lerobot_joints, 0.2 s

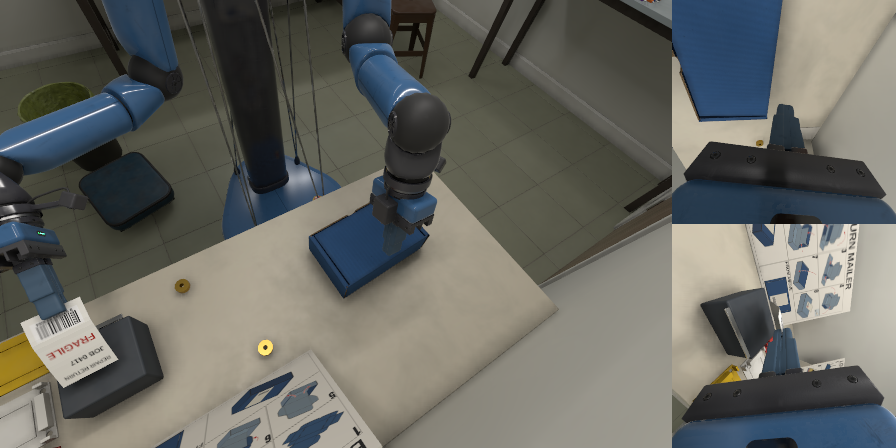R joints 58 1 102 57 -68 26, 473 -522 968, 91 1 -40, 40 0 91, 0. L joints -23 30 81 1 -91 -64, 629 -22 956, 29 -15 -94, 96 7 29, 0. Torso joints 720. Base. Camera 773 -260 1453, -40 30 -87, 51 86 6
{"right_j1.pos": 58.5, "right_j2.pos": 1.0, "right_j3.pos": 102.1, "right_j4.pos": 57.4, "right_j5.pos": -68.3, "right_j6.pos": 26.2, "right_grip.pos": 0, "left_j1.pos": -23.0, "left_j2.pos": 30.2, "left_j3.pos": 80.5, "left_j4.pos": 1.2, "left_j5.pos": -91.5, "left_j6.pos": -64.0, "left_grip.pos": 0, "t1.pos": 719.9, "forward.pos": 0.0, "left.pos": 0.0, "turn_left.pos": 0.0}

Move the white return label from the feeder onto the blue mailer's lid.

{"right_j1.pos": 53.2, "right_j2.pos": -1.4, "right_j3.pos": 106.6, "right_j4.pos": 52.4, "right_j5.pos": -66.7, "right_j6.pos": 31.7, "right_grip.pos": 0, "left_j1.pos": -22.8, "left_j2.pos": 30.1, "left_j3.pos": 80.6, "left_j4.pos": 1.3, "left_j5.pos": -91.5, "left_j6.pos": -64.1, "left_grip.pos": 2, "t1.pos": 720.0, "forward.pos": 0.0, "left.pos": 0.1, "turn_left.pos": 0.0}
